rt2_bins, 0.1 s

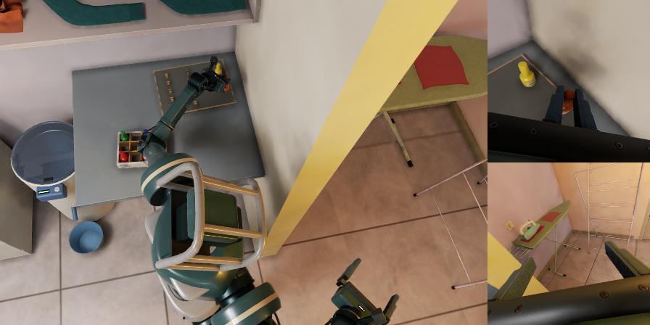R 353 -315 485, 91 24 -33, 24 -97 -5, 110. L 479 627 124, 73 24 -64, 31 -95 0, 16. Base. Camera -42 -220 1433, 27 33 -91, 85 -52 6

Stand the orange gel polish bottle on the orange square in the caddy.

0 128 128 128 128 128 128 0 110 123 131 128 128 129 231 128 128 128
